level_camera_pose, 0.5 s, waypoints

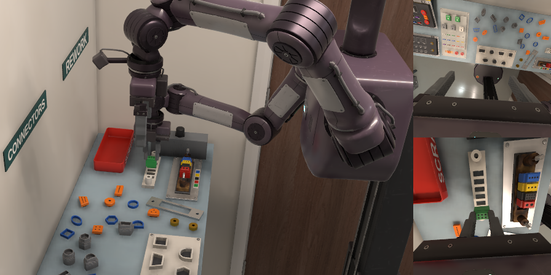R -101 1042 1639, 0 100 0, 100 0 -5, 25. L -85 617 1081, 0 100 0, 1 0 100, 110. Base. Camera 1138, 4 51 86, 100 -7 0
R475761660500600500600500495025 L479654520500600500501500600110 B500500500

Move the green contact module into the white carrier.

R474766660500600500600500495000
